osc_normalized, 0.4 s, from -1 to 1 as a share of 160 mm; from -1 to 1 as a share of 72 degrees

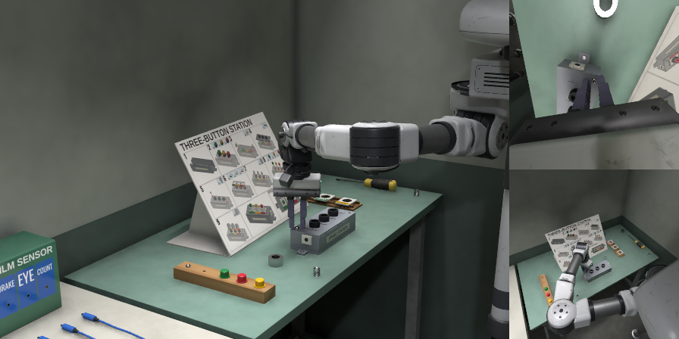R 623 140 66, -1 0 -100, 90 44 -1, 15. Camera -208 1552 675, 54 -80 -28, -83 -56 -1

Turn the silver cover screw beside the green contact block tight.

[0.000, -0.002, -0.002, 0.001, 0.000, 0.131, 1.00]
